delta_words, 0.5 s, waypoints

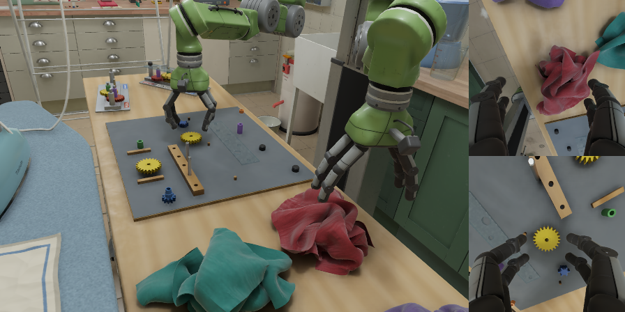R -96 387 848, 0 100 -1, -100 0 9, 63, tips 18 -40 147, 18 40 147, -18 40 147, -18 -39 147. L 231 332 492, 0 100 0, -100 0 -9, 126, tips 18 74 147, 18 -74 147, -18 -74 147, -18 74 147. Base. Camera 454, 2 49 87, 100 -4 0

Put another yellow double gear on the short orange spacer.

R down 37 cw 7 open 1t500501500i500500500m500500500 L right 0 B500500500
